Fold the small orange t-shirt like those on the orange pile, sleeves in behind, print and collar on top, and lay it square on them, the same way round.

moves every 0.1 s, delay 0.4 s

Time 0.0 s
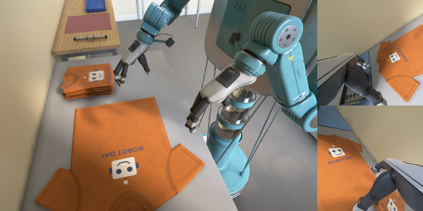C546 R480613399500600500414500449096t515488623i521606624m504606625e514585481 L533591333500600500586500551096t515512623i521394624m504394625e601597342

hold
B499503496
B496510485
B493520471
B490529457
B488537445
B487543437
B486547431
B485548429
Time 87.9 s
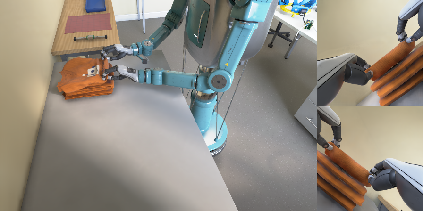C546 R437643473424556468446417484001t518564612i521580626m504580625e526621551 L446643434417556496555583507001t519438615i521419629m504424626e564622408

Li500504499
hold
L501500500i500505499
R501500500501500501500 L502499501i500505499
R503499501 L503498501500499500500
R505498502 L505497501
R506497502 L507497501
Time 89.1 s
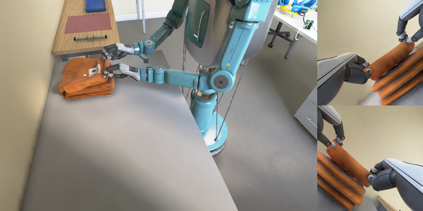C546 R439642473423556469447417483001t518564612i521580626m504580625e528622552 L448642434417556495555583508000t519433612i521417625m504419626e566622409

R508498503500500499500 L509499501
R509499503 L509499501500500499500
R509499503500500498500 L509499501500500499500
R508499503501500498500 L509499501500500498500
R506500502 L507499501
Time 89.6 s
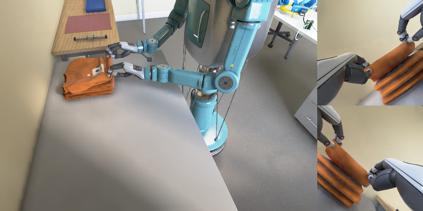C546 R443641475423556469447417483001t518564612i521580626m504580625e531622555 L453641435418557496556582508000t519433612i521417625m504419626e571623409

R500500500500500500500 L500500500500500500500
hold
hold
hold
hold
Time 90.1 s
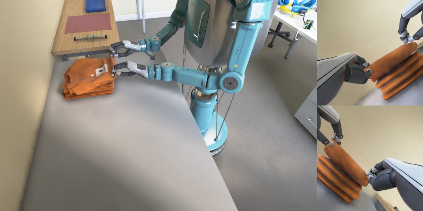C546 R447641476425558469444419482001t518564612i521580626m504580625e535623557 L457641435419558496558581508000t519433612i521417625m504419626e575623409

R502501499 Lt499507503i500510500m500508499
R505501498 Lt496553513i500511500m500509499
R508501498 Lt496569510i500509500m500506499
R508501498 Lt498563504i500503500
R508502497500500499500 Lt499518500i500497500m500497500
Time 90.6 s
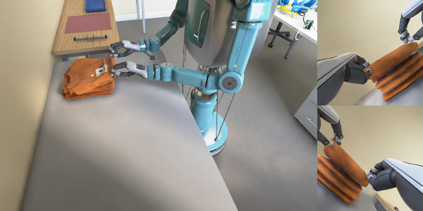C546 R447641476425558469445419482001t518564612i521580626m504580625e534623557 L456641435419558496557581508000t519433612i521417625m504419626e575623409

R507502498 Lt499492500i500496500
R504501499 Lt500484501
hold
hold
hold
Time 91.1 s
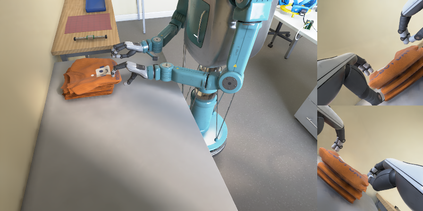C546 R450641475425558469444419482001t518564612i521580626m504580625e536623557 L456641435419558496557581508060t516500623i521426625m504425625e575623409

hold
hold
hold
L500500501
R500500501
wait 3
R499500499t497462512i500494500m500493500 L500501500
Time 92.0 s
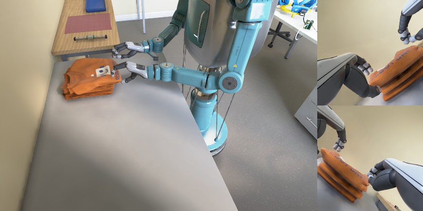C546 R451642475425559469444419482001t518564612i521580626m504580625e537623557 L456641435419558496557581508046t515484624i521423625m504423625e575623409

R498500499t497454512i500497500m500497500 L500501501
R498500499 L500502501
R498500499t499478502 L500502501
R498500499 L500501501500501499500
R498500499 L500501501
hold
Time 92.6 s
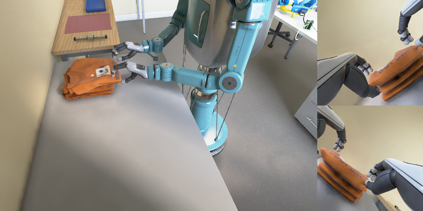C546 R451642475425559469444419482023t516538622i521576626m504576625e537623557 L456641436419558496557581508046t515484624i521423625m504423625e575623409

R499500500
hold
hold
hold
R499500499 L499500500
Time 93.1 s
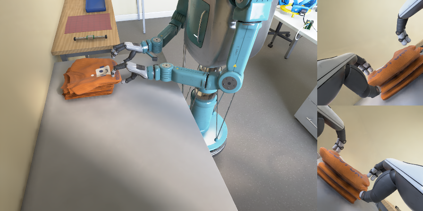C546 R450642474425559469444419482045t515517624i521577626m504577625e536623556 L456642436419559497558581508046t515484624i521423625m504423625e574623409

R497500498 L497500499
R495501497500499500500 L496501498500499500500
R493501497 L495501498
R493501497 L495501498500499500500
R493501497500499500500 L495501497
R493502497 L495501497
R493501497 L494501498500499500500
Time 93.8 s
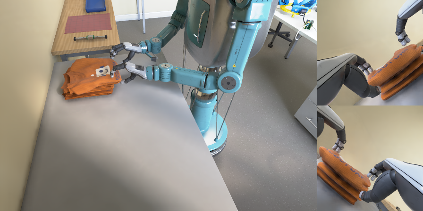C546 R448642474425559469444419482045t515517624i521577626m504577625e535623555 L455642436419559496558581508046t515484624i521423625m504423625e574623409

R494500497 L495501499
R496501498 L497501499
R498501499 L499500499
hold
hold
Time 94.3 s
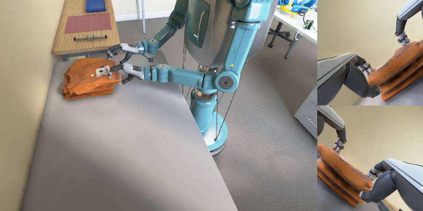C546 R445643472426559468444419481045t515517624i521577626m504577625e532623553 L452642434419559495558581509046t515484624i521423625m504423625e571623410

hold
Rt500506500i500495500m500495500 Lt500496500i500505500m500505500
hold
Ri500494500m500495500 Li500505500
Rt500504500i500494500m500495500 Lt500496500i500505500m500504500
Rt500504500i500494500m500495500 Li500505500m500504500
Rt500504500i500494500m500495500 Lt499496500i500505500m500504500
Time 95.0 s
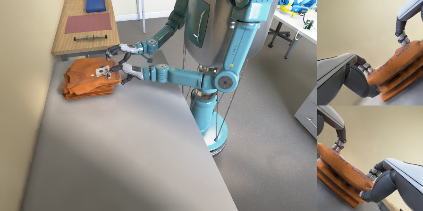C546 R444643472426559468444419481041t515519624i521575626m504575625e531623553 L451643434419559495558581509042t516483624i521425625m504425625e570623410

Rt500504500i500494500m500495500 Lt499496500i500505500m500504500
Rt500504500i500494500m500495500 Li500505500m500504500
Rt500504500i500494500m500495500 Lt500496500i500506500m500504500
Rt500505500i500494500m500495500 Lt500496500i500506500m500505500
Rt500505500i500494500m500495500 Lt500496500i500506500m500505500
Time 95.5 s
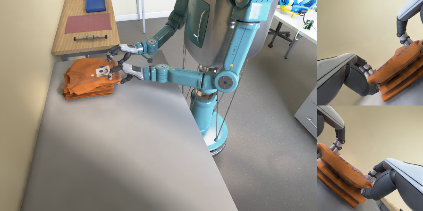C546 R444643472426559468444419481026t515525624i521566626m504567625e531623553 L451643434419559495558581509030t515477624i521433626m504432625e570623410

Rt500505500i500493500m500495500 Lt500496500i500506500m500505500
Rt500505500i500493499m500495500 Lt500496500i500506500m500505500
Rt500506500i500492499m500495500 Lt500496500i500506500m500505500
Rt499506500i500492498m500495500 Lt500495500i500507499m500505500
Rt499508499i499491498m500494500 Lt500495500i500508499m500505500
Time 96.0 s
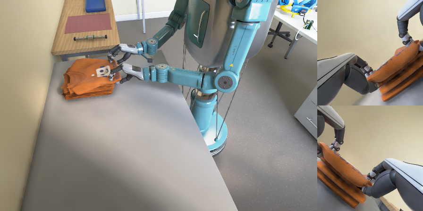C546 R444643472426559468444419481012t516531625i521558626m504560625e531623553 L451643434419559495558581509018t515472624i521441626m504438625e570623410

Rt500504499i499496499m500494500 Lt500494500i500508498m500505500
Rm500494500 Lt500493499m500506499
Rt500510497i499492497m500497498 Lt500497499i499503499m500506499
Rt501520494i498486495m500495496 Lm500507499
Rt502529490i498481492m501493495 Lt500495499i499504499m500503499
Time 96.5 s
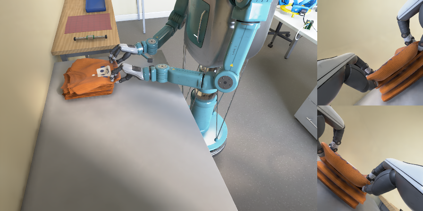C546 R444643472426559468444419482005t515533626i522554627m504553626e531623553 L451643434419559495558581509008t515469625i522447626m504445626e570623410

Rt503530488i498480491m501492495 Lt501486497i499509497m500503498
Lt502477493i498514494m501506496
Ri499479491 Lt503471489i497519491m501509494
Rt503527489
Ri498479491 Li498520491m500509495
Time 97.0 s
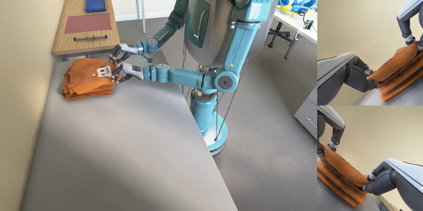C546 R444643472426558468444419482002t515535625i520553627m504551626e531623553 L451642434419558495558581509006t515470625i522449626m504449627e570623410

hold
R500500500 L500501500500501500500t502474490
R500499499500502500500 L500500499500503500500
R499497499 L499498499500503500500
R498495500500502501500 L498495500500502501500
R498494501 L497494500
R498495500 L497495500
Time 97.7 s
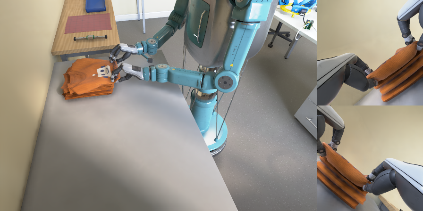C546 R444642472425558468444419482001t515536625i522554627m505552626e531623553 L451642434419558495558581509003t515466625i521447626m504448626e570623410

R498496500500500501500 L497496500500500501500
R497498500 L497498500
R496499501 L496499500500501501500
R496500500499501501500 L495500500
R495500500 L494500500
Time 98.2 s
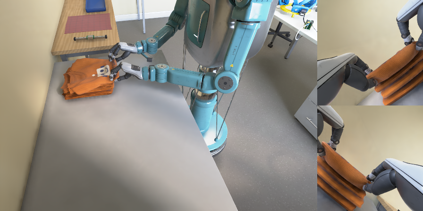C546 R443640472424558470445418483001t515536625i522554627m505552626e532623552 L451640434418558497557582507003t515466625i521448626m504448626e570623408

R495500500500501500500 L494499500500501500500
R494499500500501500500 L493500500
R494500500500501501500 L493500499500501501500
R494500500500501501500 L492500500500501501500
R494500499500501500500 L491500499500502500500
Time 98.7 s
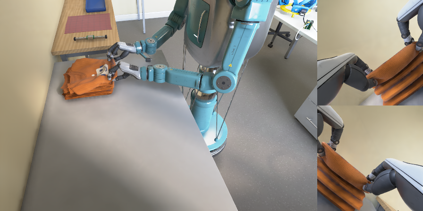C546 R441640472423556470446417484001t515536625i522553627m505552626e531623551 L448640434418557498556582506003t515466625i521448626m504448626e568622408

R493500499500502500500 L492500499
R494500500 L493500499
R495500500500501500500 L494500500500501501500
R496501500 L495500500
hold
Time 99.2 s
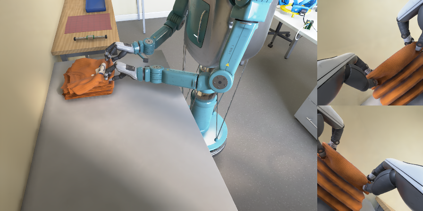C546 R438639472422556471446417485001t515536625i522554627m505552626e529622549 L444639434417556500556583505003t515466625i521448626m504448626e564622407

R499500500 L498500500
L499500500
hold
hold
hold
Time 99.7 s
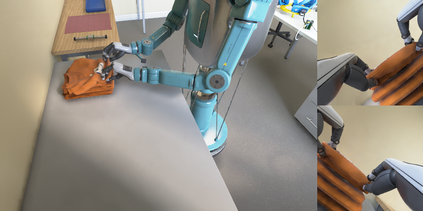C546 R436640471422556473446417486001t515536625i522553627m505552626e528622548 L442639434417555501555583504003t515466625i521448626m504448626e561621407

hold
R500500500 L500500500
R500497500500501500500 L500497500499500499500
R500494500501502499500 L500493500
R499489500e498499502 L500490500500500498500
R499486500500500498500e494498506 L500487500
R499483500500499498500 L500483500500499498500
R499480500501498498500 L501479499500498498500
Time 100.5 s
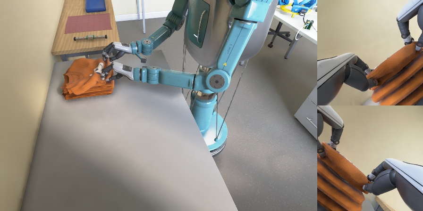C546 R436639472422556473446417486001t515536625i522553627m505552626e528622547 L441639434417556501556583504003t515466625i521448626m504448626e561621407

R498476500501498498500 L501476499500498498500
R498474500501499498500 L500475500500499497500
R498474500500499497500 L499474500500499497500
R497475500500499497500 L499475500500499497500
R495474499501499498500 L497475500
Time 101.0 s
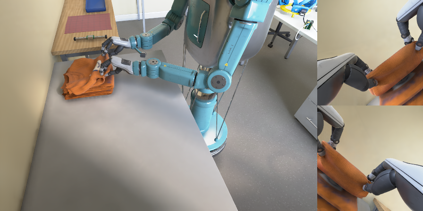C546 R435633472423558474443419486001t515536625i522553627m505552626e526622549 L441633434419558500558581504003t515466625i521448626m504448626e562621407

R494474498501499498500 L495474499500499498500
R491474498e480491501 L492474499501499498500
R488475498500499499500 L489475498501499498500
R486476497501499498500 L487475497500500498500e479486491
R485476496 L486475497500500498500e478485491
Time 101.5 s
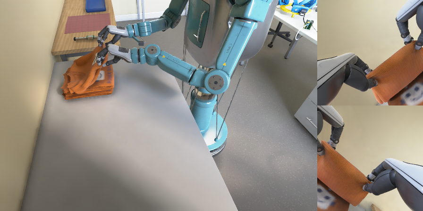C546 R434618471427563473440422483001t515536625i522553627m505552626e521620551 L441618433422562499562578506003t515466625i521448626m504448626e557617399

R484476496500500498500 L485476496e478486494
R483478497500500498500 L484478496500499499500e479487497
R483479497 L483479496500499499500
R483480496500499499500 L483480497500500499500
R483482496500499499500 L483482496500500498500
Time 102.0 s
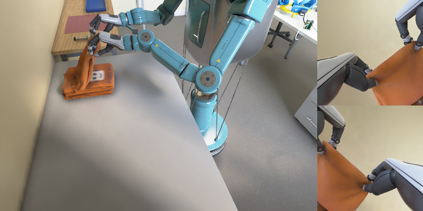C546 R428605470429565472438424481001t515536625i522553627m505552626e510614550 L435605432424565498565576507003t515466625i521448626m504448626e547611395

R482483496501499499500 L483483496
R480484496 L481484496500499499500
R479484496500500499500 L480484495
R478486495500500498500 L479485495501500499500
R478486495 L478487495501500499500
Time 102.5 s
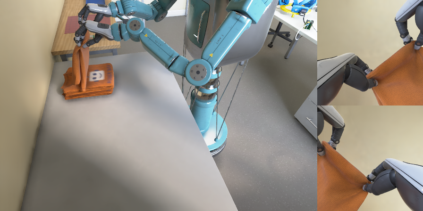C546 R419594468431567472436426481001t515536625i522553627m505552626e500607546 L427594430426567498567574508003t515466625i521448626m504448626e536604394

R479488495e486482493 L479488495
R481490496e485481497 L481490496
R483492497 L483492497500500500500
R486495497500500499500 L486495497
R489495497 L489495497
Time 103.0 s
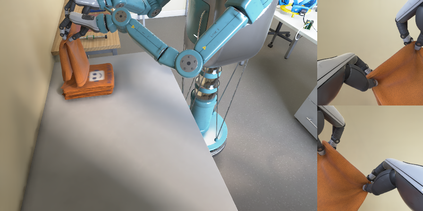C546 R407586465433569472434427480001t515536625i522553627m505552625e492599541 L416587428428569498568572509003t515466625i521448626m504448626e527596396

R492496498 L492496498500500500500
hold
hold
R500500500
hold
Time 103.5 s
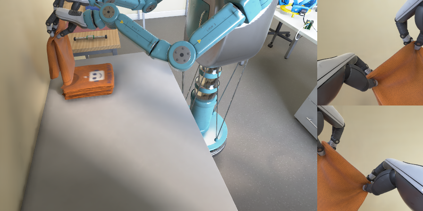C546 R399583464433569472434428480001t515536625i522553627m505552625e487592538 L408583426428569497569572509003t515466625i521448626m504448626e521591398

hold
hold
hold
hold
hold
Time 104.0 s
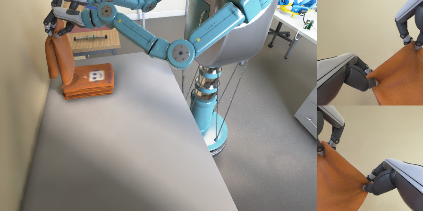C546 R398582463433569472434428480001t515536625i522553627m505552625e486591538 L406582426428569497569572509003t515466625i521448626m504448626e520590399

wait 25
R498500499500499500500 L498500499
R495500499 L495499498
R492500498501499500500 L492499497
R490501497 L490500497
R488500496 L488501497
R486500496 L486500496
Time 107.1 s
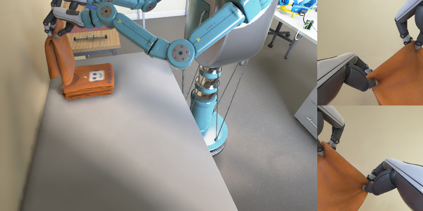C546 R398582463434569472434428479001t515536625i522553627m505552625e486591538 L406582426428569497569572509003t515466625i521448626m504448626e520590399

R484500496 L484500495
R482501496 L483501495
R482501495 L482501495
R483501495 L482501495
R483501495 L482502495
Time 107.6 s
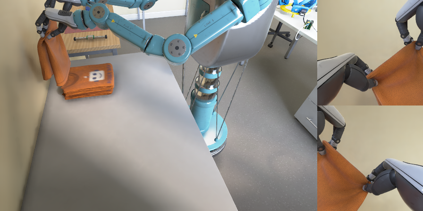C546 R391582461434570472434428478001t515536625i522553627m505552625e484588535 L399582424428569497569572509003t515466625i521448626m504448626e517586401

R482503496 L482503495
R482507496 L482506495
R483510496 L483510496
R488513498 L489514497
R494514499 L495515499
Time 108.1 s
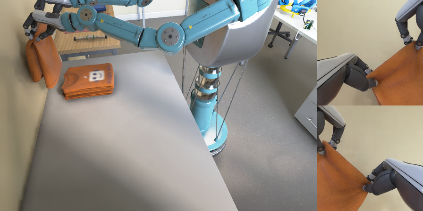C546 R382583459434570472434428478001t515536625i522553627m505552625e482581527 L390583421428569497569572509003t515466625i521448626m504448626e512580406

R499515500e501498496 L499514500
R501513500e500501500 L500512500
R501510501e500502501 L501510500e500501500
R501508500e501502500 L501508500
R501504500e500501500 L501504499
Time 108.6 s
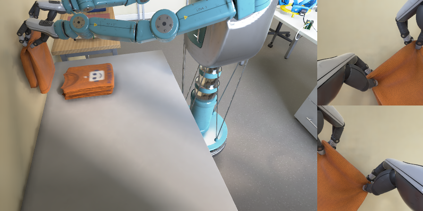C546 R375589457434570472434428478001t515536625i522553627m505552625e482574519 L384590420428569497569572509003t515466625i521448626m504448626e507572415

Re500501500
hold
hold
hold
R500500500
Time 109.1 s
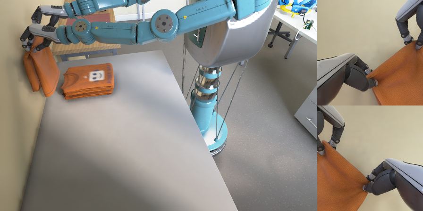C546 R376594457434569472434428478001t515536625i522553627m505552625e482575519 L384594420428569497569572509003t515466625i521448626m504448626e507573416

hold
hold
hold
hold
hold
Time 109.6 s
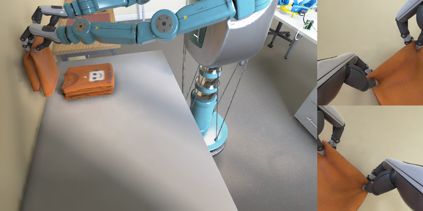C546 R376594457434570472434428478001t515536625i522553627m505552625e482575519 L384594420428569497569572509003t515466625i521448626m504448626e507573416

hold
hold
hold
hold
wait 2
R501501500499501500500 L501501500
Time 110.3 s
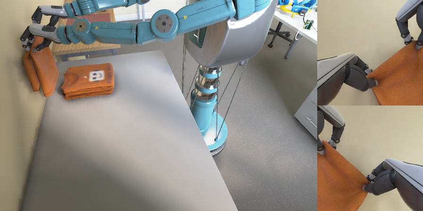C546 R376594457434570472434428478001t515536625i522553627m505552625e482575519 L384594420428569497569572509003t515466625i521448626m504448626e507573416

R503503501 L503502501
R505504501 L505504501
R506505502 L507506502
R508507502 L508507502
R510508502 L510508502500499499500
R512508503 L512507503
R513508504 L513507503500500500500
R514507503 L514507504
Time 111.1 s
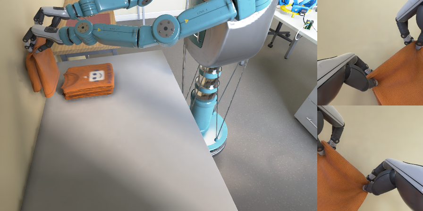C546 R377595458434569472434428479001t515536625i522553627m505552625e483578521 L386595420428569497569572509003t515466625i521448626m504448626e509577414

R514507503 L514507503
R514506503500500501500 L514507503500500501500
R514506504 L514506504
R514506504e505512513 L514505504500500501500
R514506504499500501500e506511513 L515505503500500501500
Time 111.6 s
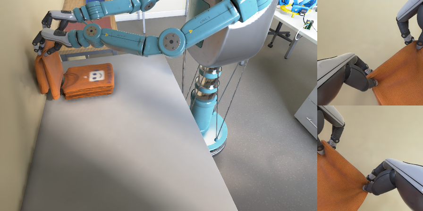C546 R384599459434569472434428479001t515536625i522553627m505552625e485587527 L392599422428570497569572509003t515466625i521448626m504448626e514586409

R515505503e507512511 L515506504e512512492
R515506503500500501500 L515506503500500501500e512511492
R515506503500500501500 L515506504
R514506504500500501500 L514505504500500501500
R514506504500500501500 L514506504
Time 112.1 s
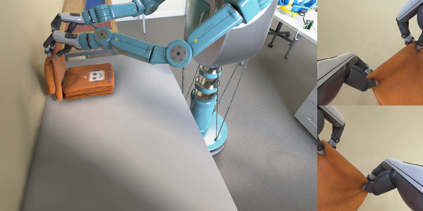C546 R391602461433568472434427479001t515536625i522553627m505552625e489594534 L399602423427569497568573509003t515466625i521448626m504448626e521594406

R515506504500500501500 L514507503499500501500
R515506503499500501500 L515506503499500502500
R515506503499500501500 L515506503
R514506504500500501500 L515506504500500501500
R514506504500500501500 L514506504500500501500
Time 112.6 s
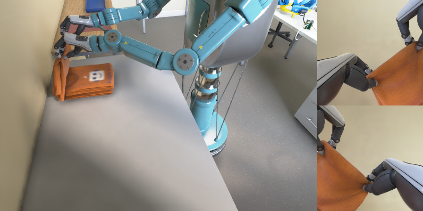C546 R399606463431567471436426480001t515536625i522553627m505552625e493600538 L408605426426567497567574509003t515466625i521448626m504448626e527600403

R514507503500500502500 L514507504500500501500
R514508503 L514507503500500501500
R514508503499500501500 L513507503500500501500
R513508503499500501500 L512508503500500501500
R512509503e509506507 L512510503500500501500
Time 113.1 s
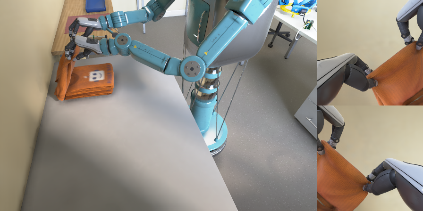C546 R407609465430565471437424481001t515536625i522553627m505552625e499606542 L415608427425566496565575509003t515466625i521448626m504448626e534606402

R512510503500500501500e508506507 L512510503500500501500
R512511503 L512511503500500501500
R512512502500500501500 L512512503
R511511502 L511512503500500501500
R511512502 L511512503e512506502
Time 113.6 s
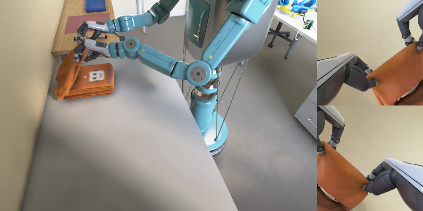C546 R414613467429564470439423481001t515536625i522553627m505552625e505611545 L422612429423564496564577509003t515466625i521448626m504448626e541611403

R510513502499500501500 L511512503499500501500
R510513502 L510512502499500502500
R510513502500500501500 L509513502
R509512503500500501500 L509514503
R508513502499500502500 L508513502500500501500
